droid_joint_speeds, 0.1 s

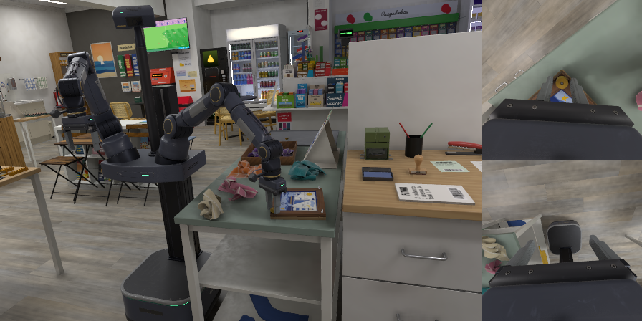R joints -47 35 -18 83 -7 74 34, 445 5 306, 0 0 -100, 0 -100 0, 110. L joints 63 46 0 63 -11 53 -97, 309 698 43, 0 0 -100, -64 -77 0, 35. Torso joints 558. Base. Camera 1419 985 576, -90 -33 -28, -32 95 -8

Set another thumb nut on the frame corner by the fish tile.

[0.00, 0.00, 0.00, 0.00, 0.00, 0.00, 0.00, 0.00, -0.03, -0.02, 0.00, -0.03, 0.00, 0.05, 0.02, 0.68, 0.000, 0.000, 0.000, 0.00]
